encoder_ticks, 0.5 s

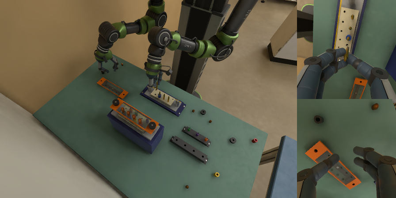R joints 9 -9 118 -13 -78 -157, 435 -295 84, -8 7 -99, -84 54 11, 26, tips 0 -22 145, 12 21 147, -12 21 147. L joints -39 2 117 -26 -94 -145, 417 8 146, -9 6 -99, 99 9 -8, 0, tips 0 8 146, 12 -10 147, -12 -4 145. Torso joints 731. Base. Camera 825 255 763, -43 -31 -85, -56 83 -2
2153,1950,3389,1905,1164,260,26,0,-22,145,12,21,147,-12,21,147,1603,2070,3384,1750,980,396,0,0,8,146,12,-10,147,-12,-4,145,731,0,0,2048

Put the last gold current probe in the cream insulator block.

2303,1995,3270,1928,1248,210,26,0,-22,145,12,22,147,-12,21,147,1587,2040,3313,1754,1073,447,0,0,3,144,12,-2,144,-12,-4,145,731,0,0,2048
